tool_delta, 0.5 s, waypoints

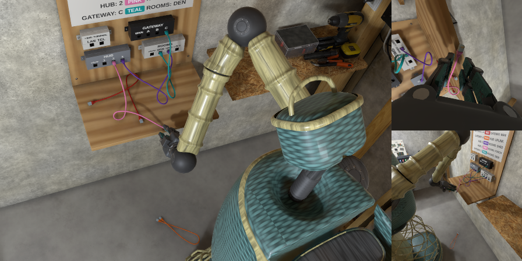R 54 1330 885, -23 53 81, -41 71 -58, 23. Base. Camera 2260, 10 82 56, 99 -12 0

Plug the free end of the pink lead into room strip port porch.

R507499522499503501500 B500500500
